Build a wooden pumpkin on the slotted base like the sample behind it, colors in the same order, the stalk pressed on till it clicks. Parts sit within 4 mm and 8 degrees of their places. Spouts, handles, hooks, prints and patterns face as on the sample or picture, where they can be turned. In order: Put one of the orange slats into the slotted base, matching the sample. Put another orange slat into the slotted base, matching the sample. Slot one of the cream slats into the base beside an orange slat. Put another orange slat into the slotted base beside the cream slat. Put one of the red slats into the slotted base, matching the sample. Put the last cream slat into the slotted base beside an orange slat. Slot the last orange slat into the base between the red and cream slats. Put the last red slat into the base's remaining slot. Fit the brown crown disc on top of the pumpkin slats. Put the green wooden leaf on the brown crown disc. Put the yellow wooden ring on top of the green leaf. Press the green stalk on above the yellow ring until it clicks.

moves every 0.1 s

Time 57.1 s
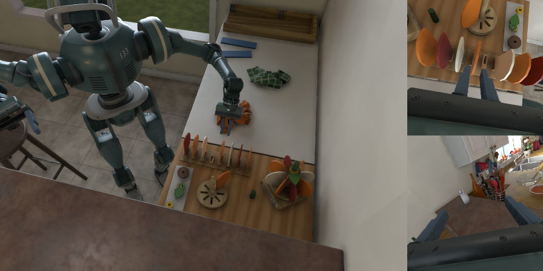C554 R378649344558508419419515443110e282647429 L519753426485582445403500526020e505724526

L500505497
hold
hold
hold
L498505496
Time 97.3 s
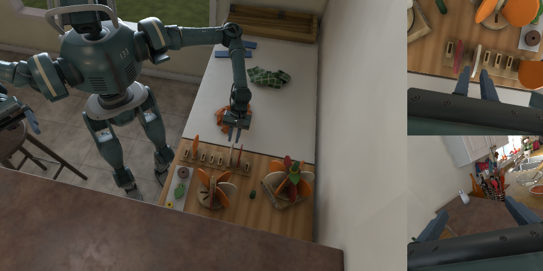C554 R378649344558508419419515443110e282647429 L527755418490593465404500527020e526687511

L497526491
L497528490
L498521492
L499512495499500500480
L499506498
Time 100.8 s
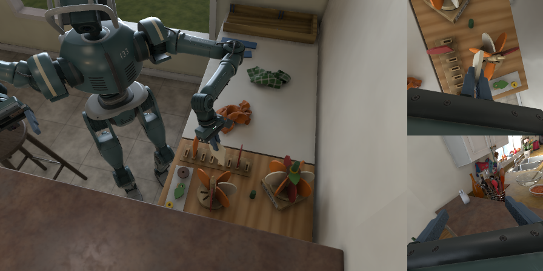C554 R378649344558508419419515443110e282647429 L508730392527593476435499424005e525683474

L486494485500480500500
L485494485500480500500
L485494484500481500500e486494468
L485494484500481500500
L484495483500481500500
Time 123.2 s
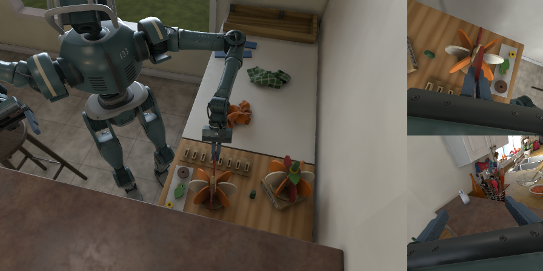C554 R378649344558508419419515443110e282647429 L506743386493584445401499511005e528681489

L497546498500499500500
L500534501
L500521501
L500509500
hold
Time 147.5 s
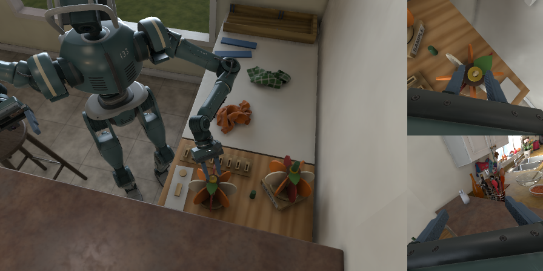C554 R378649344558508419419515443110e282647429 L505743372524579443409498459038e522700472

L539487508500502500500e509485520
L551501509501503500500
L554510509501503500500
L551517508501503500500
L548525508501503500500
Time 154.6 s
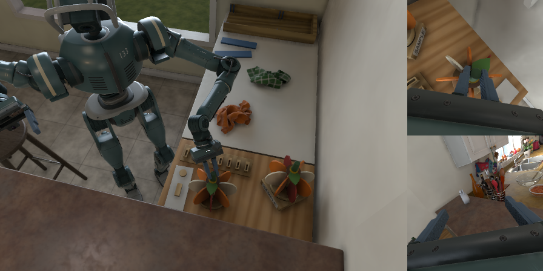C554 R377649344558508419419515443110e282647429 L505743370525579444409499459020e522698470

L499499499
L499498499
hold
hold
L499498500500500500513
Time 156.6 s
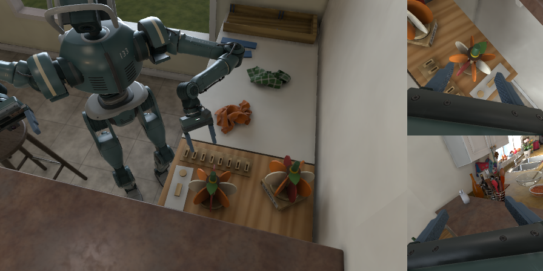C554 R378649344558508419419515443110e282647429 L495722390524580445409499459080e526689481

L500500501
hold
hold
hold
hold
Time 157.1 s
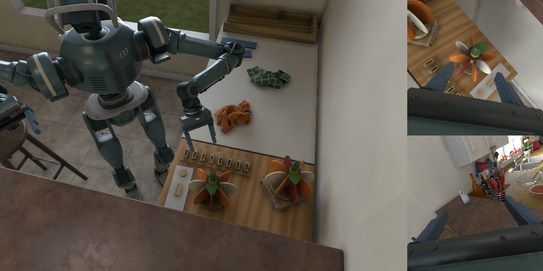C554 R378649344558508419419515443110e282647429 L495722391524580445409499459080e526689481

hold
hold
hold
hold
hold
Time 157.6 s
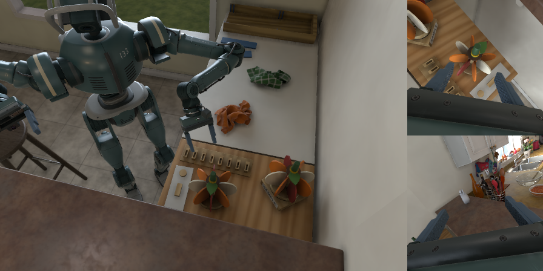C554 R378649344558508419419515443110e282647429 L495722391524580445409499459080e526689481

done
